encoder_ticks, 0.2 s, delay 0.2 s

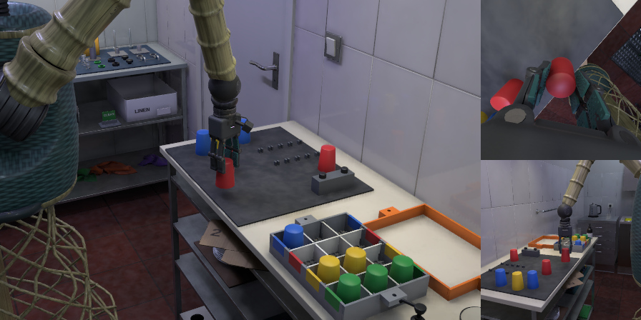R joints 140 5 22 123 -43 -26 113, 590 -70 112, 0 0 -100, -85 -53 0, 44. Torso joints 688. Base. Camera 227 -1512 841, 25 87 -44, 96 -27 1
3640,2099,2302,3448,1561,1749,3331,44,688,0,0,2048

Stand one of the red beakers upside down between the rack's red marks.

3697,2205,2274,3445,1560,1662,3284,42,688,0,0,2048
